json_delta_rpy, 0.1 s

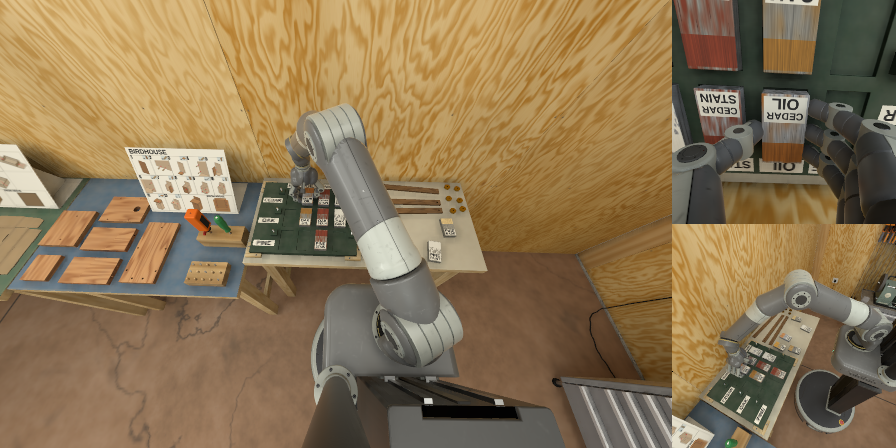R 639 295 53, 0 0 -100, 3 100 0, 45, tips 0 -35 176, 30 33 178, 0 33 178, -30 33 178. Base. Camera 7 158 878, 50 1 -87, 1 -100 0

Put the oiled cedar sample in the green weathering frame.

{"arm": {"position": {"x": -0.2, "y": 0.0, "z": -2.1}, "grip": 0.20}}
